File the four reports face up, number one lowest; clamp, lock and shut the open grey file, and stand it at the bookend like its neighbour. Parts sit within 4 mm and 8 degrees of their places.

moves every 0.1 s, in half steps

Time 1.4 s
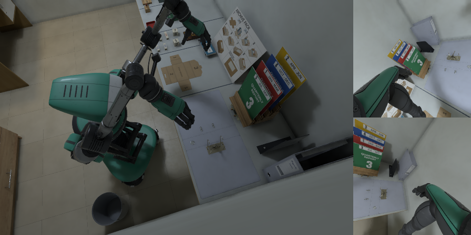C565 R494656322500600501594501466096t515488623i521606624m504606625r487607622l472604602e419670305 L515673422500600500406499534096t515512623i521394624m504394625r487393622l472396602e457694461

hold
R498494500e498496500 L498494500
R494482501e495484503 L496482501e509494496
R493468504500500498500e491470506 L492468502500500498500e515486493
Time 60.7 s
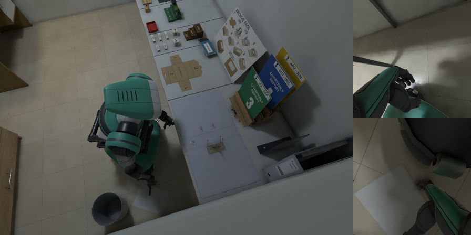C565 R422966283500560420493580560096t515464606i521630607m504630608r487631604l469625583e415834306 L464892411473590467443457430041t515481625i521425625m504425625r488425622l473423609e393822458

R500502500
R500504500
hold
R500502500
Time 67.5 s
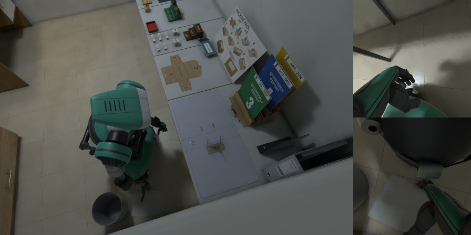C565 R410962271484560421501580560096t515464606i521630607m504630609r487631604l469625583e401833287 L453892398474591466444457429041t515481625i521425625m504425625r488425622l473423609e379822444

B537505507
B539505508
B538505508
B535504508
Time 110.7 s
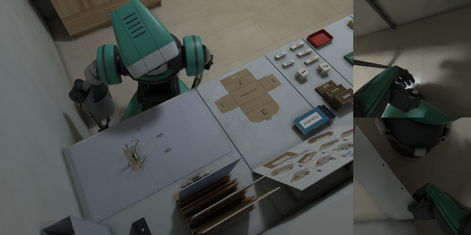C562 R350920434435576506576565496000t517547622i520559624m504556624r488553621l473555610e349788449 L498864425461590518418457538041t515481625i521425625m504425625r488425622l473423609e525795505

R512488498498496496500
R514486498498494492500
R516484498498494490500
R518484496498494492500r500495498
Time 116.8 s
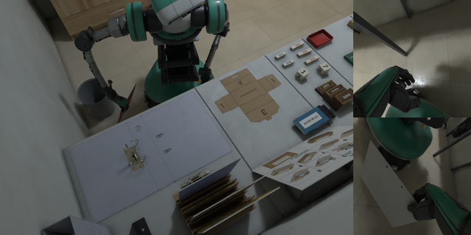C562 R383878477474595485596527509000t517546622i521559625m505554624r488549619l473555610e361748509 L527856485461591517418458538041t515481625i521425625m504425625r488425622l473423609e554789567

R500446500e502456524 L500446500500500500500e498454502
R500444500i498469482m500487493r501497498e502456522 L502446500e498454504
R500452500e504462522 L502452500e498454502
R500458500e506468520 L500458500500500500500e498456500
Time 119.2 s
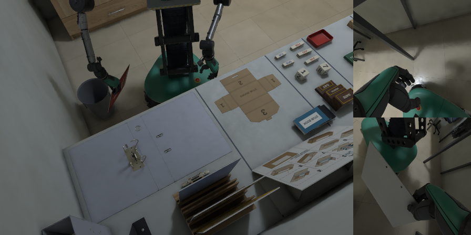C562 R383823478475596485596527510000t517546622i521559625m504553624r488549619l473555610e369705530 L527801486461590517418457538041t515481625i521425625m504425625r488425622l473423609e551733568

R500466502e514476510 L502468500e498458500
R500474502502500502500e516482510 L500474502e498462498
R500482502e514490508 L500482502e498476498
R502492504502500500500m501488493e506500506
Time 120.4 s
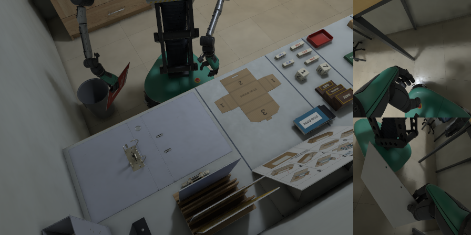C562 R384810473477596485597523503000t517546622i521559625m503553624r488549619l473555610e370698533 L527796486461590517418457538041t515481625i521425625m504425625r488425622l473423609e551725568

R510420434488520484500
R512418434490522484500
R510418434490522484500
R510420434490520484500
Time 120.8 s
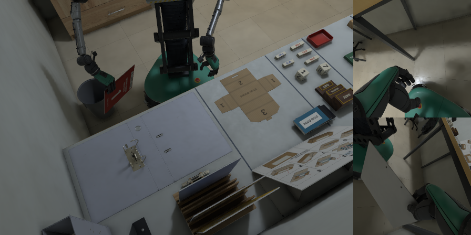C562 R386794458486597479598512486000t517546622i521559625m503553624r488549619l473555610e366692533 L527796486461590517418457538041t515481625i521425625m504425625r488425622l473423609e551725568

R512418438490518484500
R514420446490514486500
R512448468494508490500e496494504
Re508518512
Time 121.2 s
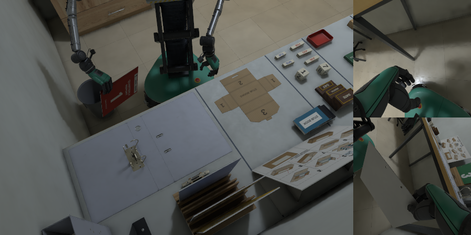C562 R389779447492596474597501476000t517546622i521559625m503553624r488549619l473555610e364689533 L527796486461590517418457538041t515481625i521425625m504425625r488425622l473423609e551725568

R500498500e518534520
Re522538522
Re524540520
R504482492498502498500e520530514 L506494500502498502500t500495500i500504500m500504500r500505500l500505500
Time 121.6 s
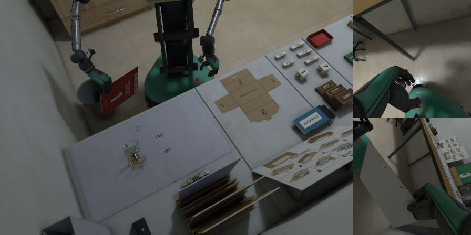C562 R389779447493596474597501476000t517546622i521559625m503553624r488549619l473555610e368697537 L527796486461590517418457538041t515481625i521425625m504425625r488425622l473423609e551725568

R510448470496508490500 L516480502502492504500
R516420452492512484500 L530462500500484508500i500504500m500504500
R518412450492512482500 L544446502502478514500t500496499i500501500m499500500
R518410450492512482500 L552434500502474518500t501487497i499506499m500503499
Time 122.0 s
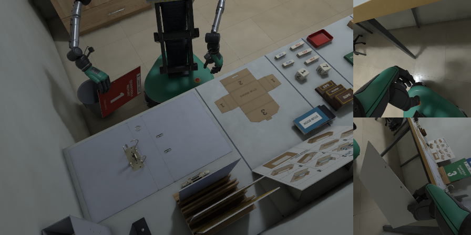C562 R392765439500595470595490469000t517546622i521559625m503553624r488549619l473555610e369697537 L533788486454588514417452529032t515476624i521429625m504429625r488430622l473428609e552724570

R518410450492512484500 L558430498500472518500t500499500i499500500m500500501
R522408454492512482500 L558428496498472518500t501493499i500504500m500502500
R524406462490510482500e492488492 L558426494498472518500t499507502i500498501m500500501
R524406466490508482500e492488494 L556422492496474518500t500505501
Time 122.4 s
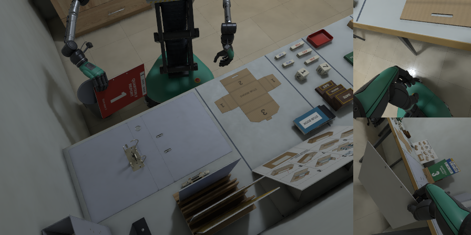C562 R397746429508593463590477462000t517546622i521559625m503553624r488549619l473555610e368695535 L545773485441581502420441512024t516470624i521432625m504431625r488430622l473428609e554723573

R526406468492508480500e494490492 L552420490492476516500
R526404470492508480500 L548418486490476516500
R526404472492508482500 L544416480490478516500
R528404472492510480500 L538416476488478516500e516502478
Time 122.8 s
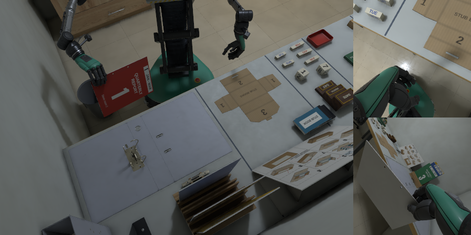C562 R403726421518588457583463459000t517546622i521559625m503553624r488550619l473555610e367693532 L555755482433573485426432503030t515476625i521431626m504431626r488430622l473428609e554724571

R532406476490510480500 L534416474486480516500e534496482
R534406478490510480500 L532416470484480516500e548490482
R534406480488510478500 L528416466484480516500e558484484
R534408478486512478500 L522418462484480516500e566478484
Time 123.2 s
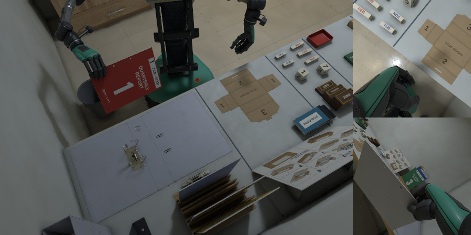C562 R410705416526582449574449456000t517546622i521559625m503554624r488550620l473555610e366692530 L561736474429562467434425500030t515476625i521430626m504431626r488430622l473428609e563722567

R536416476484516476500e512516488 L518420460484480518500e566472486
R536428472482518476500e516520490 L516420456484480520500e562472484
R530448472482520478500 L514420452484480520500e540482470
R526466472480520482500 L512422450484480520500e514498454
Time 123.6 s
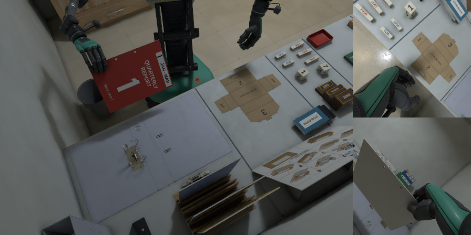C562 R417690409530570436558433454000t517546622i521559625m503554624r488551620l473555610e368694528 L564719464428547450445416500030t515476625i521430626m504431626r488430622l473428609e575717562

R522482472478522482500 L508426446484480522500e500506444
R520494474476522484500 L504428442486480524500
R520502478474522486500 L504432440488480524500
R524508482474520488500t499537474m502486492r501494497 L502440438490480524500
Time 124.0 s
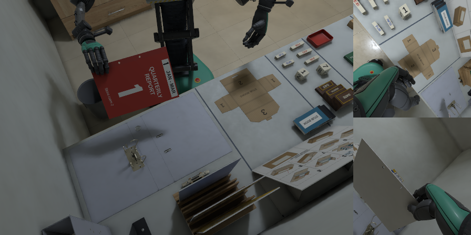C562 R421688403525555420543420459000t517546622i521559625m503554624r488552620l473555610e373701527 L566703451430529435460409502030t515476625i521430626m504431626r488430622l473428609e575717549

R528514486474520490500 L498448436492480526500
R532518488472520490500 L496456432496478526500
R536522494472520492500t499537475m504484491 L492466428500478526500
R542524500472518492500 L488476426502478524500
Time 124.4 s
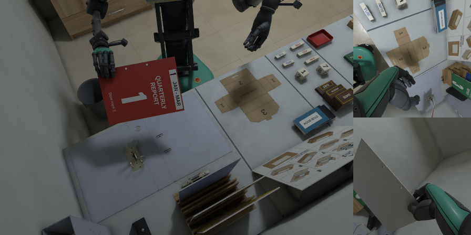C562 R428691400516536408533410470000t516546622i521559625m501554624r488552620l473555610e388714528 L565693436437514424478403500030t515476625i521430626m504431626r488430622l473428609e573716534

R550526506472518492500 L484488424506476524500
R558524514470518492500m502486492 L484496430508478520500
R568524520470518494500e550524502 L484500444506484514500e468494454
R578520528472518494500e556522500 L488502464504488510500
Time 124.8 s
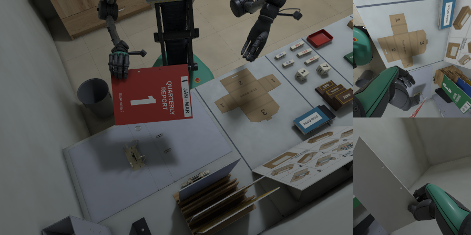C562 R440696402504516401526404486000t516546622i521558625m502554624r488553621l473555610e399720530 L562691421447510416493400493030t515476625i521430626m504431626r488430622l473428609e568714523

R584518534472518494500m503484491r501492496e568524500
R590514538472520494500e580524500
R596510542476520494500e578518494 L502500502
R598506544478520494500m499488494r502491495e564510482
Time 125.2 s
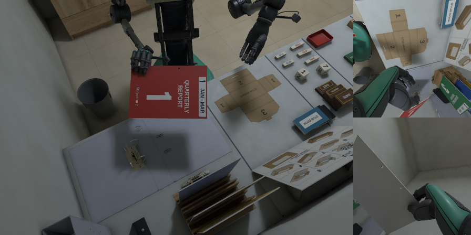C562 R458699410490497401522402501000t516546622i521558624m507555625r487553621l473555610e415725530 L562692419449509414495400492030t515476625i521430626m504431626r488430622l473428609e566714521

R596504544482522494500e554502472
R594500544486524494500e560500472
R592494546488524494500t500536475m501486491l499499499e580498486
R592490550492526496500e586496492
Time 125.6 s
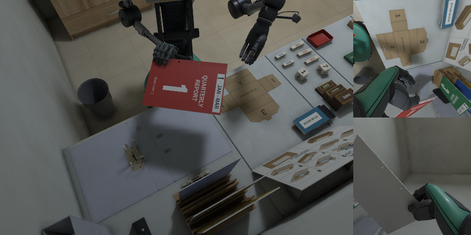C562 R478699419472486405519402509000t516546622i521558625m504555625r488554621l472555610e429726525 L561692419449509414495400492030t515476625i521430626m504431626r488430622l473428609e566714521

R592484552494526498500e576488482
R582484548496524498500m499488493l501499500e562484472
R562486538498520498500e548484472
R538492524498512498500e532488480
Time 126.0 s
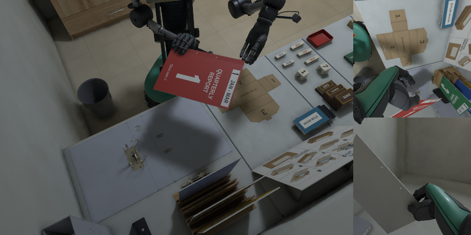C562 R495695430456484412520402508000t516546622i521558624m506556625r489553621l472555609e442723521 L562692419449509414495400492030t515476625i521430626m504431626r488430622l473428609e566714521

R516494510498506500500e514494490
hold
R498498500
hold
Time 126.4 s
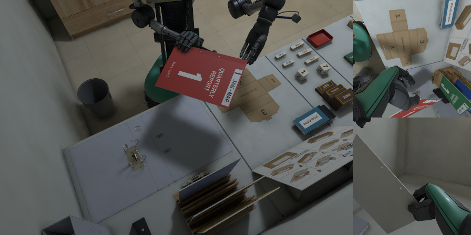C562 R497695431453483413521402508000t516546622i521558624m506556625r489553621l472555609e444722520 L562692419449509414495400492030t515476625i521430626m504431626r488430622l473428609e566714521

hold
Rt501536476l502499499 L494494502498496498500t500497500i500503500m500503500r500502500l500502500
L486490502496492496500t500495499i500503499m500502499r500503500l500503500
L478488502494490494500t501486497i500507499m500504499
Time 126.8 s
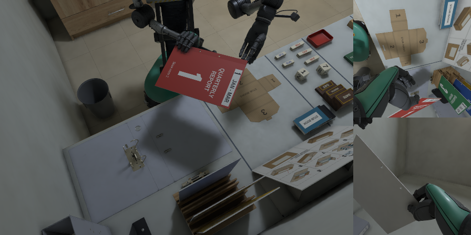C562 R497695431453483413521402508000t516546622i521558624m506555625r489553621l473555609e444722520 L561691419452509413494400493026t515474624i521433625m504432625r488432622l473430609e565714521

L472486500494488492500t500496499i500502499m500501499r500504500l500503500
L466484494494488490500t501488497i500507499m500504499
L464488486494490492500t499504502i500501501m500503501r500503500l500503500
L466496480494494494500t500496499i500502500m500501500
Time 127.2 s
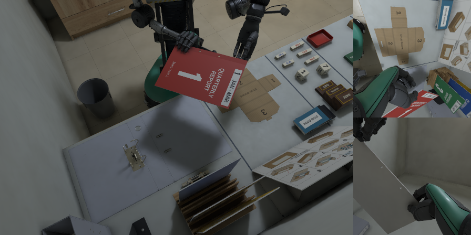C562 R497695431453483413521402508000t516546622i521558624m506555625r489553621l473555609e444722520 L554688417460508409488401497012t516464622i521438624m504436624r488435622l473433609e562715521

L470500474t499506502i500498501m500500501
Rm499487493r501490494 L476504472
L482504472498502500500m500501500
L486504478m500501500
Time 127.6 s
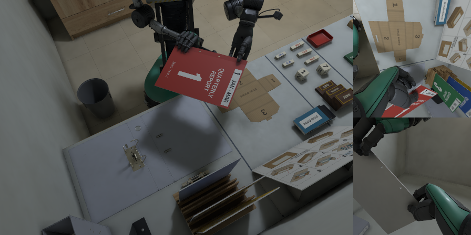C562 R497695431453483413521402508000t516546622i521558624m506555625r489553620l473555609e444722520 L549689411460506409487401499018t515469624i521437625m504436625r488436622l473434609e559715518

L490502484498500500500
hold
hold
hold
Lt500495500i500505500m500505500r500505500l500505500
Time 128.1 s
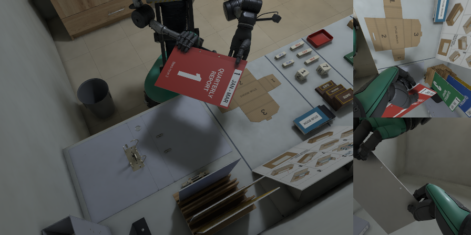C562 R497695431453483413521402508000t516546622i521558624m506555625r489553620l473555609e444722520 L548689409460505408487401500018t515469624i521437625m504437625r488436622l473434609e558714517

L498500500
R500498500498500498500 Lt500495500i500506500m500505500r500505500l500505500
Lt500495500i500506500m500505500r500505500l500505500
R500498502 Lt500496500i500506500m500505500r500505500l500505500
